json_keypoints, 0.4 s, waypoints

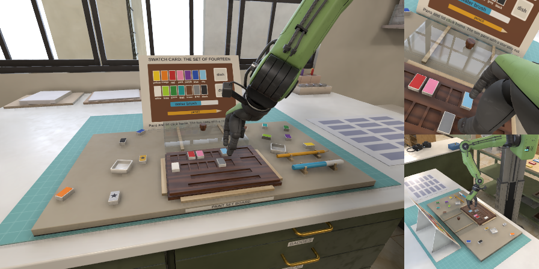R 246 -495 76, 16 11 -98, 32 -95 -6, 22, tips 15 21 125, 15 73 125, 7 44 74, -10 40 66. Camera 212 -24 337, 20 -88 -44, -97 -23 1
{"arm": {"points": [226.8, -508.1, 193.3, 239.6, -474.6, 76.8, 252.9, -514.4, 74.4], "thumb": [15.1, 21.1, 124.8], "index": [14.8, 72.5, 125.3], "middle": [6.6, 43.8, 73.7], "ring": [-9.8, 40.4, 65.7]}}

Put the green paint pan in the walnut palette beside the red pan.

{"arm": {"points": [214.5, -526.2, 197.0, 226.3, -504.3, 77.5, 237.2, -547.9, 79.0], "thumb": [15.1, 19.1, 124.8], "index": [14.8, 74.6, 125.6], "middle": [6.6, 43.8, 73.8], "ring": [-9.8, 40.8, 65.9]}}
